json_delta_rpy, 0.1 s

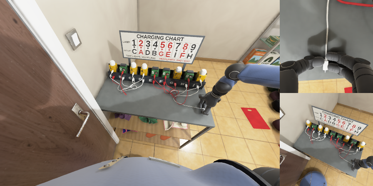R 545 -469 2, 0 0 -100, 96 -27 0, 5, tips 0 -16 158, 15 8 160, -15 14 160. Base. Camera 130 -6 711, 62 2 -78, 3 -100 -1

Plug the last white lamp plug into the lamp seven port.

{"arm": {"position": {"x": -0.2, "y": 0.0, "z": 1.6}, "grip": 0.00}}
